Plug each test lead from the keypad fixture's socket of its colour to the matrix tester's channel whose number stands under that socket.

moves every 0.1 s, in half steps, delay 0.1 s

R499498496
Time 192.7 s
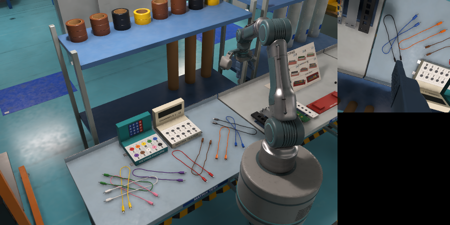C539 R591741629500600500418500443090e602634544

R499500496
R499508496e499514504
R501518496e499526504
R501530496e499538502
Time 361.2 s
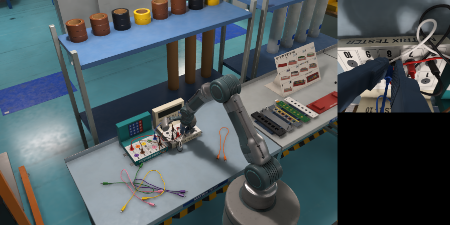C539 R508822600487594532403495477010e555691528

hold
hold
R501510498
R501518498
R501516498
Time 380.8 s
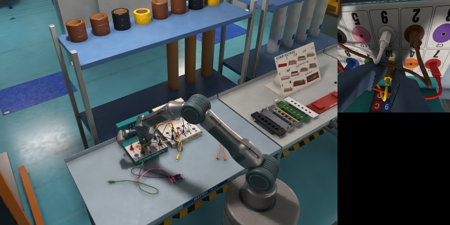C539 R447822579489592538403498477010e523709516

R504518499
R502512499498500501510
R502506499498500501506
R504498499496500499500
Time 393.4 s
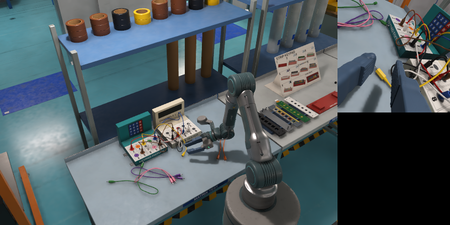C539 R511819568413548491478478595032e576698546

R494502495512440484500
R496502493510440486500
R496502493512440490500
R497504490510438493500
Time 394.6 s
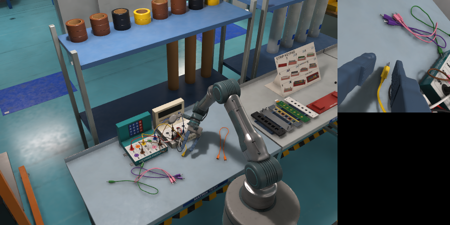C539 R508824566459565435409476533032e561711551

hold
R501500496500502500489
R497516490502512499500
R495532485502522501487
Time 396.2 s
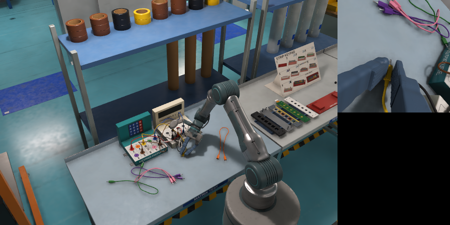C539 R506832564453565440413475542011e560713552

R509500455500482500500
R512500450500480500500
R515500445500476500500
R517500440498476501500
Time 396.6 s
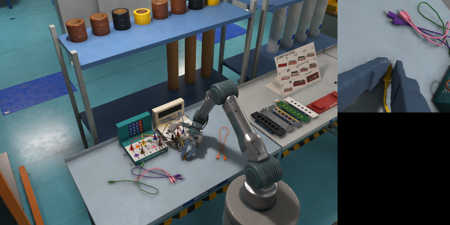C539 R508832555461565435408475530011e557711550

R519500438500474500500
R521500439499472498500
R523500437499472498500
R524500436498472499500
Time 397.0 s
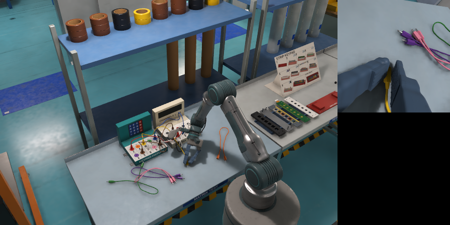C539 R512832543475565429404475511009e554709546

R526502436498474501500
R499498502500502500500
hold
hold
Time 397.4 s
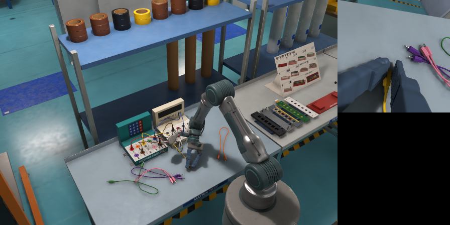C539 R513832540478565428403475507009e553708545

R500498500
hold
R500498500502500499497
hold
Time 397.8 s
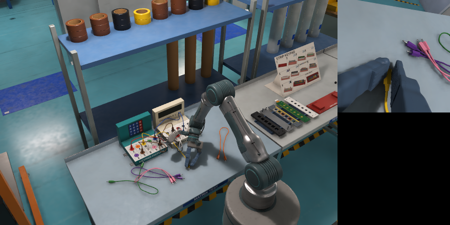C539 R513832540478565428403476507009e553708545

hold
hold
R501500498
R506500486500496500500
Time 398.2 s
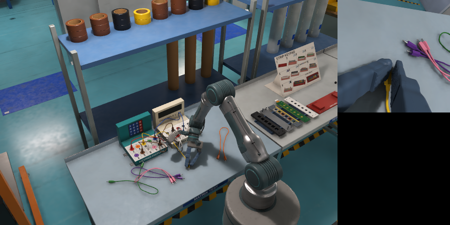C539 R513832540478566428403476507005e553708545

R512500471498488501500
R519502459498484501500
R518506455500484500505
R518506455500484500507
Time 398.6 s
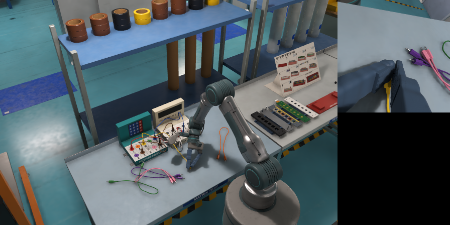C539 R516832534484566426403475499000e552707543

R519506452499482498500
R519508452498482499500
R516502457498484499517
R512500471499490498500
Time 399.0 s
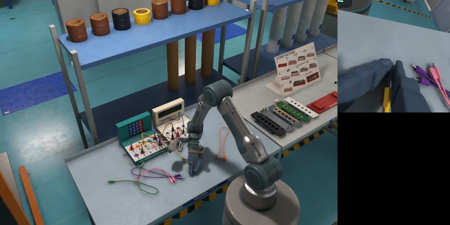C539 R520833526493565425404475487006e549706540

R505500484500496500500
hold
R505504496
R506494498
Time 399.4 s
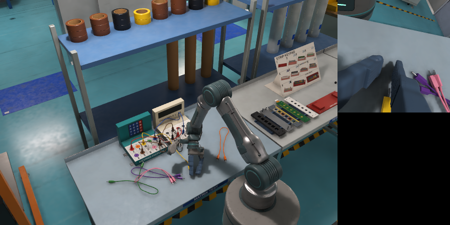C539 R520832525495566425404476485020e548705539

R507482502498500501512
R505474509489498497500
R501472516479496492500
R498476520472494490500
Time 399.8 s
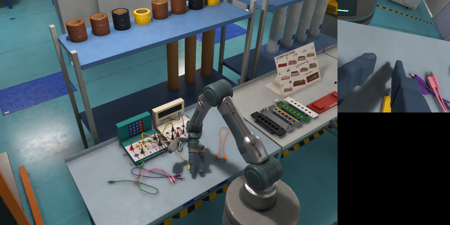C539 R521828526498560420404477485032e548706541

R497476518469494488500
R499476517469494488500
R499476517469494488500
R499482511479496492500
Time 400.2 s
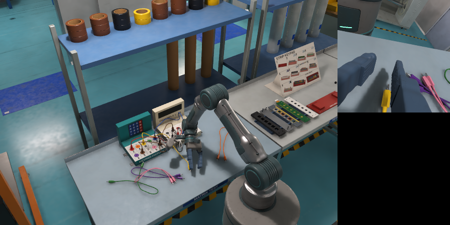C539 R520823531507541409403482485032e545717547

R499492502491498497500
R501496498
hold
hold
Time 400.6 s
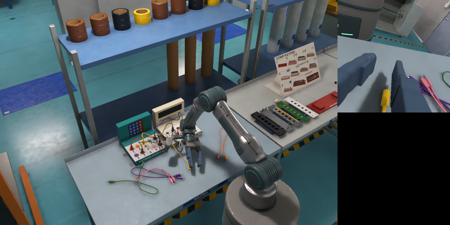C539 R520823531508537408403483485032e545719548

R500490500
R500480500502500501500
R494474514512500507500
R487476533524500511500
R485494540527500513500
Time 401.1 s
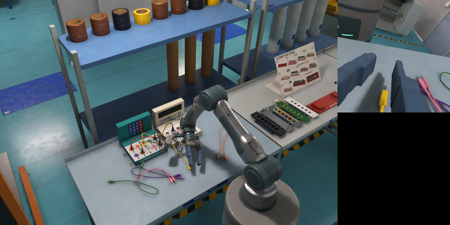C539 R519819534507543410403481484032e547713545

R486518536521500508500
R491526524512500505500
R494520514
R499510504
